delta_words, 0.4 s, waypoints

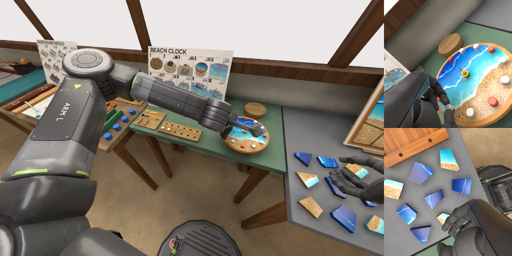R 382 353 146, -6 61 79, 4 79 -61, 20, tips 15 30 125, 21 65 125, 4 65 125, -13 65 121, -27 67 109. L 113 414 322, 2 100 4, -51 4 -86, 1, tips 18 -34 106, 18 -57 108, 6 -44 65, -10 -41 58, -22 -41 52. Base. Camera 1252, -5 75 65, 100 7 0

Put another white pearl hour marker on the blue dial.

R left 1 up 1 ccw 1 open 1t500499499m500500500r500500500l500500500 L left 1 down 6 tipaway 0 close 1t500498498i500504498m500500500r500500500l500500500 B499500500
